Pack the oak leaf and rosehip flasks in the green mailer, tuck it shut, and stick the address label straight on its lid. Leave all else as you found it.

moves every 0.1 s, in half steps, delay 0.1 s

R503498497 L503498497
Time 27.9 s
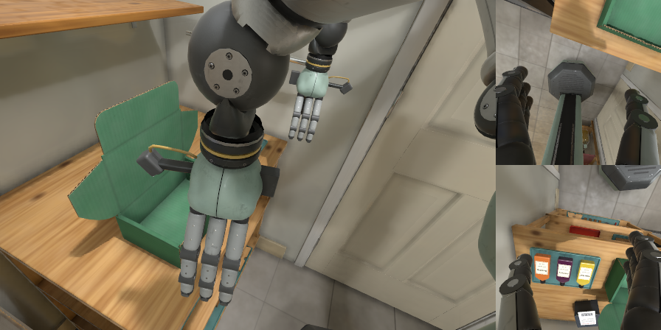C540 R546578398499600500484500401126t500425645i523574647m500574647r477574647e617479401 L499573297500600500516500599126t500576645i523426647m500426647r477426647e516481227

B502503495
B508510481
B516519464
B523526450
B528531441
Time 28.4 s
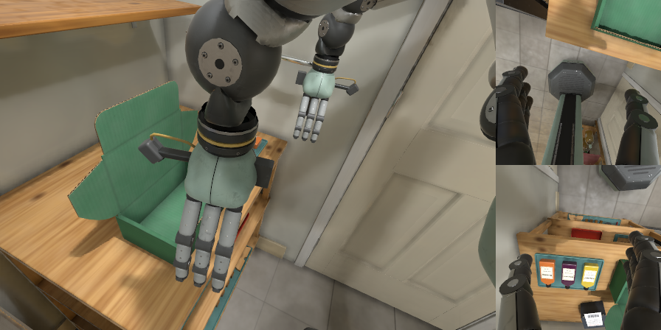C540 R552578398499600500476499403126t500425645i523574647m500574647r477574647e620478397 L497572302500600499524501597126t500576645i523426647m500426647r477426647e510481229

B530533437
B527530442
B522525451
B516518464
R506498499 B507508482
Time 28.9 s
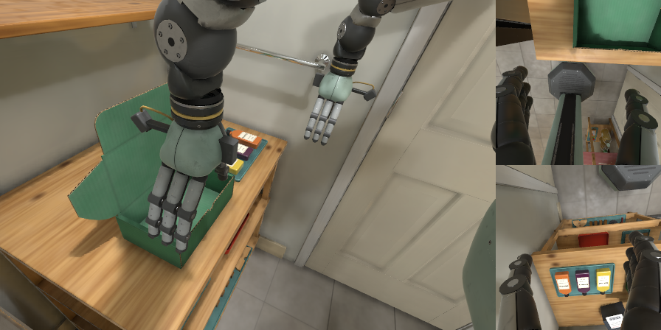C540 R562578396499600500456500410126t500425645i523574647m500574647r477574647e631479380 L488573314500600500544500590126t500576645i523426647m500426647r477426647e486481241

hold
hold
hold
hold
hold
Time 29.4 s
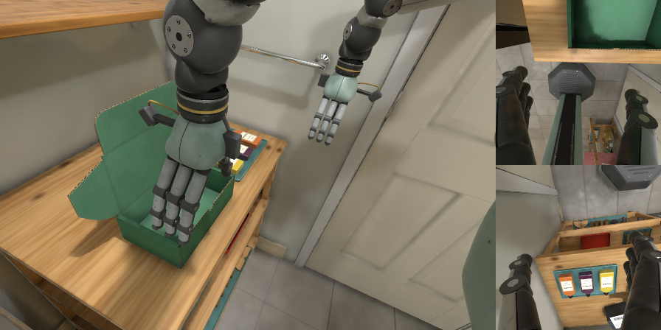C540 R565578397499600500455499411126t500425645i523574647m500574647r477574647e633479378 L489572315499600499546501589126t500576645i523426647m500426647r477426647e484481243

hold
hold
hold
hold
hold
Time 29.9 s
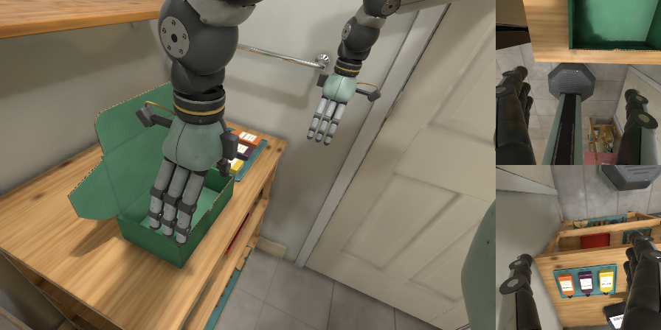C540 R564578397499600500455500411126t500425645i523574647m500574647r477574647e632479378 L489572315500600500545501589126t500576645i523426647m500426647r477426647e484481243

R500498497499502502500
R503500497
R504502498497504503500
R506502499496506505500
R507502498495506506500
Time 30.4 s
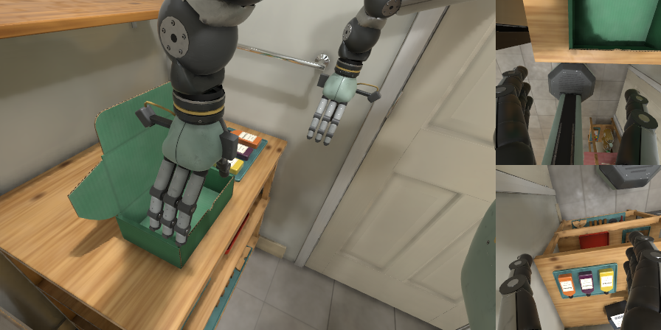C540 R564578397497600498453497412126t500425645i523574647m500574647r477574647e633480378 L488573315500600500545501589126t500576645i523426647m500426647r477426647e483481243

R505504497494508508500e521526506
R504506495492508509500
R502508494491508508500e521534509
R501510493491508508500e520538511
R498512490490510510500e520542511
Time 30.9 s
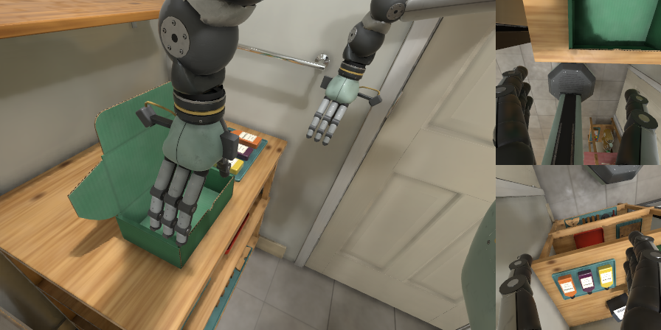C540 R565580396490599491447487416126t500425645i523574647m500574647r477574647e640486379 L489573315500600500545501589126t500576645i523426647m500426647r477426647e483481243

R493514489487508510500e518544512
R490516487486506511500e515548513
R485516483486506511500e515552513
R479516478486506511500e511556514
R475518474483504512500e505558517
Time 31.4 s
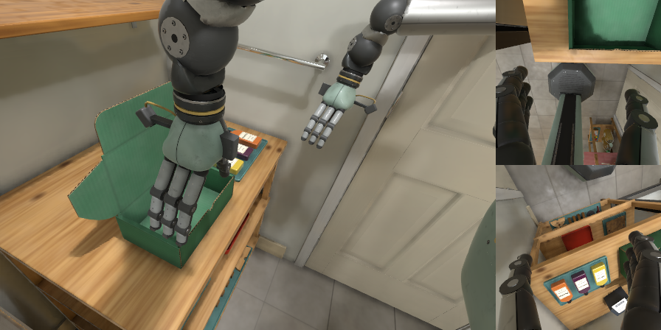C540 R562585393478595479443471423126t500425645i523574647m500574647r477574647e646498382 L489573315500600500545501589126t500576645i523426647m500426647r477426647e483481243

R469516472483502512500e500562518
R463516470483500512500e492560519
R457514465483498512500e484558520
R454510462484496510500e479556522
R449506458484494510500e471554523
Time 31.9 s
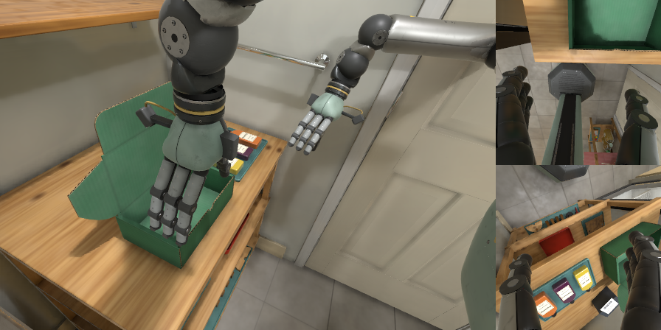C540 R551589385468588464448452430126t500425645i523574647m500574647r477574647e645514386 L489572315500600500545501589126t500576645i523426647m500426647r477426647e483481243

R447504457485492509500e461548522
R444500454488490508500
R443496453489488507500
R444492454491486505500e444532521
R446490456492486504500e441516519
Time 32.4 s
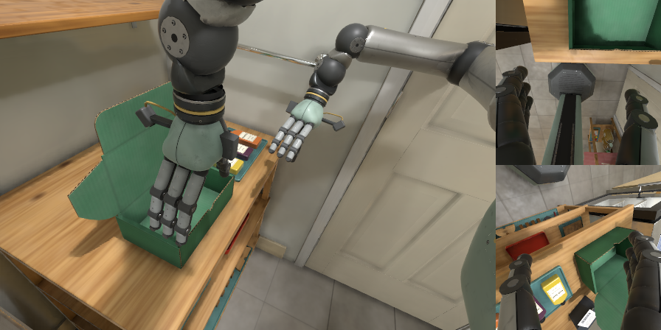C540 R536590373466580450458440432126t500425645i523574647m500574647r477574647e635526392 L489572315500600500545501589126t500576645i523426647m500426647r477426647e483481243

R447488457496484502500e436504515
R453490459500484500500e434498518
R457490465501486498500e435494514
R464492471505488497500e438484509
R471494479509488495500e440474508
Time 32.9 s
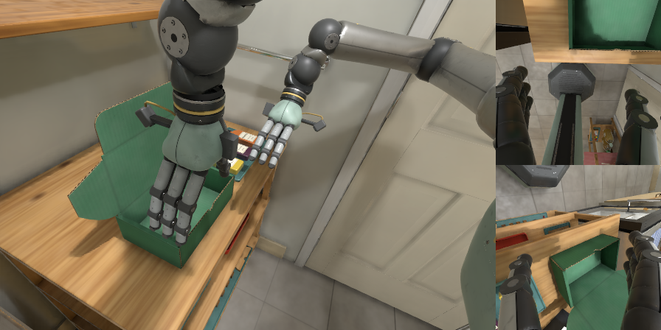C540 R522587363474579444468439428126t500425645i523574647m500574647r477574647e617528397 L488572315500600500545501589126t500576645i523426647m500426647r477426647e484481243

R474496484512488492500e437466505
R478496492515490491500e440464500
R482494500518492491500e447456498 L500496497
R487492510519494490500e451452496
R489490517520496491500e457450493
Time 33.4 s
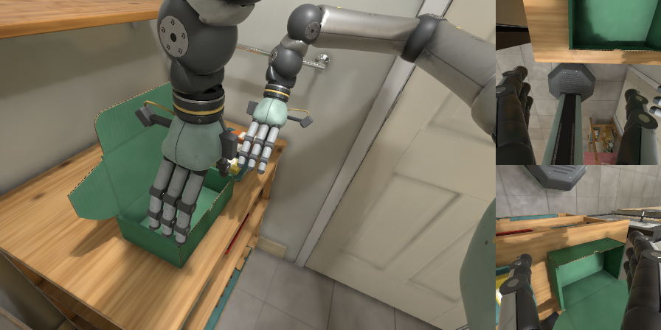C540 R516587362486587453471451418126t500425645i523574647m500574647r477574647e602518397 L488572315500600500545501589126t500576645i523426647m500426647r477426647e484481243

R492488522520498491500e462446490
R496486527523500491500e465446487
R498482532522500492500e469448485
R499478533522500492500e473448483
R502476535522502492500e477448481
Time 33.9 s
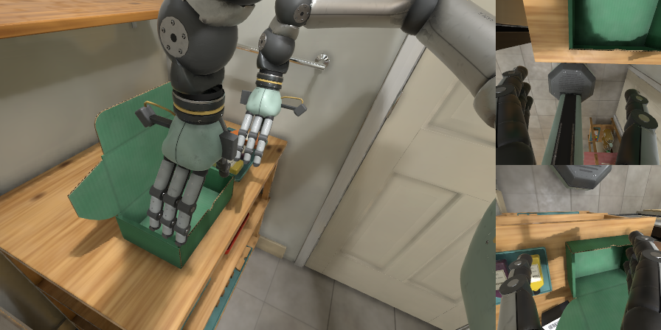C540 R514584370494596471468471410126t500425645i523574647m500574647r477574647e593504395 L488572315500600500545501589126t500576645i523426647m500426647r477426647e484481243

R504474537522504495500e482452480
R504474537519504495500e487456481
R505474535518504497500e487460481
R506474531515504497500e490466484
R506476528514504496500e490468484
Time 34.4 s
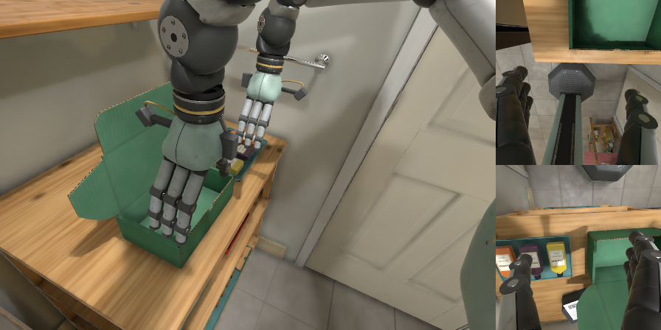C540 R516577381498599489464489407126t500425645i523574647m500574647r477574647e590491390 L488572315500600500545501589126t500576645i523426647m500426647r477426647e484481243

R507478526513504497500e491472485
R506480521511504499500e493478487
R506484515510502498500e493482489
R505488509507502498500e492486491
R503492505
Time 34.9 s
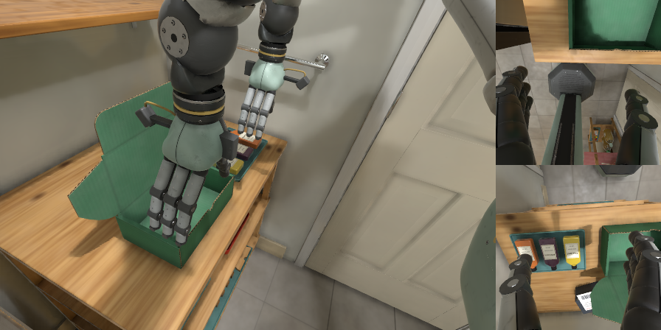C540 R517572388500600499461499408126t500425645i523574647m500574647r477574647e590484386 L488572315500600500545501589126t500576645i523426647m500426647r477426647e484481243

hold
hold
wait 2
R502496494
R501494493
hold
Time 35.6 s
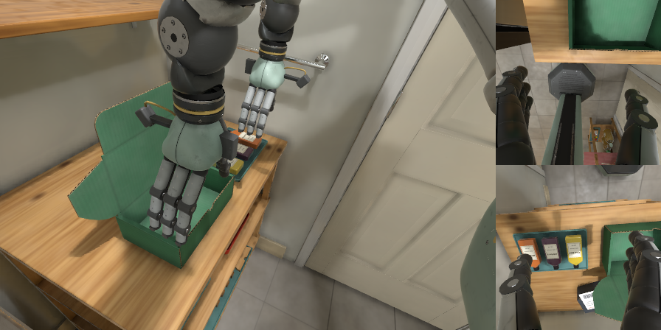C540 R517572388500600500460500408126t500425645i523574647m500574647r477574647e590483386 L488572315500600500545501589126t500576645i523426647m500426647r477426647e484481243

R501498496
hold
R503498497
R502502504t500502500i500498500m500498500r500498500
R498516527503500500500t500506500i500494500m500494500r500494500
R495532547t500509500i500491500m500491500r500491500
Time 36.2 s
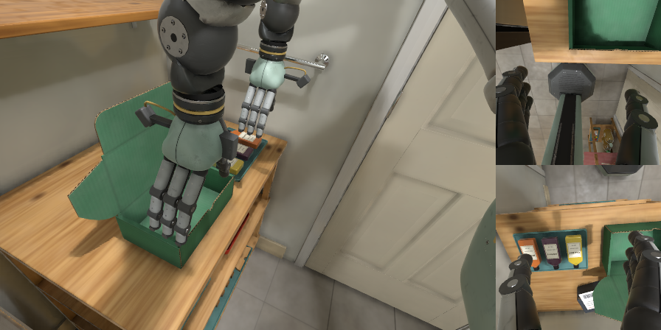C540 R517572389500600500461500408126t500426645i523572647m500572647r477572647e590483386 L488572315500600500545501589126t500576645i523426647m500426647r477426647e484481243

R493538556503500500500t500510500i500490500m500490500r500490500
R493538559504500498500t500510500i500490500m500490500r500490500
R494534555506500499500t500508500i500490500m500490500r500490500e474530510
R495534553506500499500t500506499i500489499m500489499r500489499e476536511
R495534553t500506499i500489499m500489499r500489499e474532507
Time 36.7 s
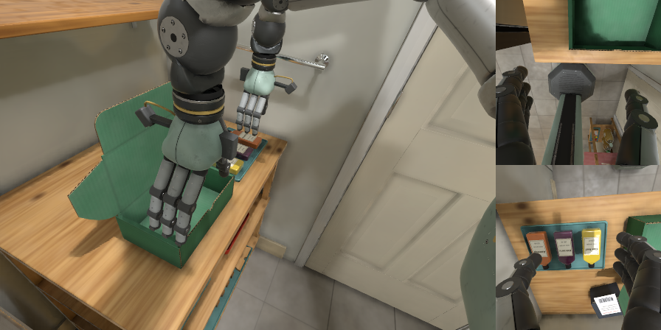C540 R515583405501600503461503408099t500440646i523557647m500557647r477557647e584489388 L488572315500600500545501589126t500576645i523426647m500426647r477426647e484481243

R494534555503500500500t500506500i500489500m500489500r500489500e471538507
R493534556506500499500t500508499i500495500m500495500r500495500e469538506
R494536555t500509499i500494500m500494500r500494500e468538505
R493534553506500499500t500510500i500496500m500496500r500496500e466536501
R494536555t500499500i500499500m500499500r500499500e463538498
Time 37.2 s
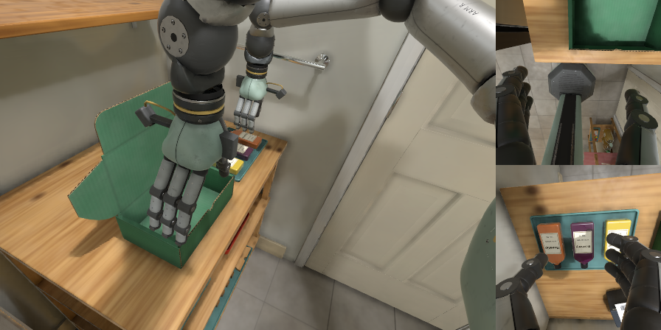C540 R513593422503600505460506408078t500449645i523544646m500544646r477544646e578499390 L488572315500600500545501589126t500576645i523426647m500426647r477426647e484481243

R494534555503500500500t500507500i500494500m500494500r500494500e458546497
R494534555506500499500t500501500i500499500m500499500r500499500e455546495
R494536555t500504500e452546489
R493528546t500504500i500499500m500499500r500499500e453550488
R498514524503500500500t500513499i500494500m500494500r500494500
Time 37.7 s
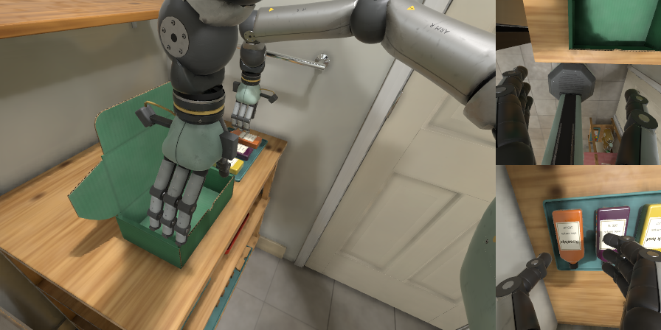C540 R511604438504600508460509409070t500453645i523541646m500541646r477541646e567510389 L488573315500600500545501589126t500576645i523426647m500426647r477426647e484481243

Rt500501500i500501500m500501500r500501500
Rt500499500
hold
hold
R505532507t500499500
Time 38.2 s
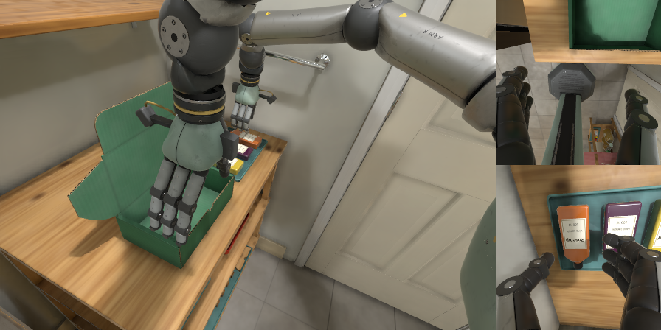C540 R511605440504600509460510409067t500457645i523542646m500542646r477542646e565514388 L489572315500600500545501589126t500576645i523426647m500426647r477426647e484481243

R509562515
R510568513
R506554505
R506544499e485544493
R503534497e482546490
